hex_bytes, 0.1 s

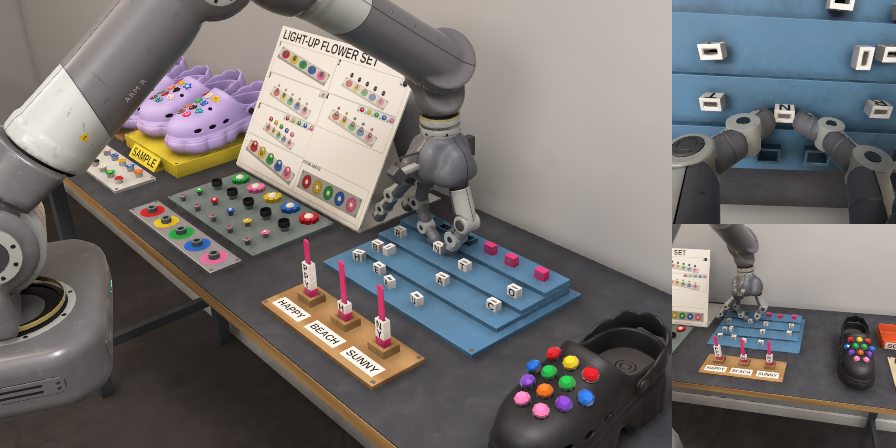R 121 624 1152, 0 100 0, -59 0 81, 14, tips 0 -20 176, 30 119 162, 0 18 178, -30 117 164. Base. Camera 666, -3 45 89, 100 7 0

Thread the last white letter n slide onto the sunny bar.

8927AC78F800800800FFC800800800800800800800800800800800800800800800
